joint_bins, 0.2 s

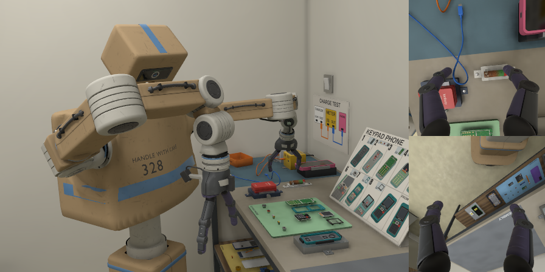R joints 121 23 -100 106 -84 26 83, 369 -178 187, 0 0 -100, 0 100 0, 126, tips 0 -74 146, 0 74 147. L joints 97 20 93 91 68 9 15, 207 681 78, -18 25 -95, 80 61 0, 100, tips 0 59 146, 0 -57 147. Torso joints 451. Base. Camera 781 -897 581, -51 84 -21, 86 51 -5

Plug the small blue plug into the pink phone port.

128 128 128 128 128 128 128 255 128 128 128 128 128 128 123 119 119 140 120 130 128 173 128 125 128 128 133 128 128 128 128 128
